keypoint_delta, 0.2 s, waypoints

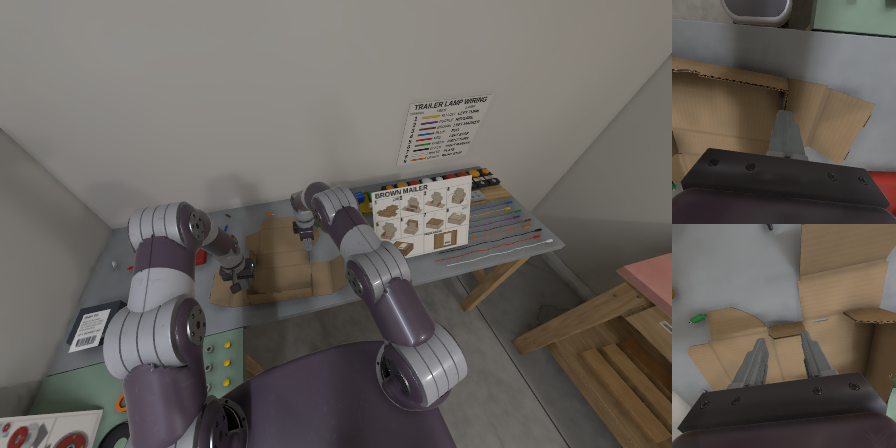R -109 752 559, -1 100 1, 14 1 -99, 47. L -315 770 391, 0 100 -1, -99 0 -14, 0. Base. Camera 849, 0 76 66, 100 0 0

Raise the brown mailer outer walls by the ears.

R502520502500500500500500500 L500509500499500504499500504 B500500500
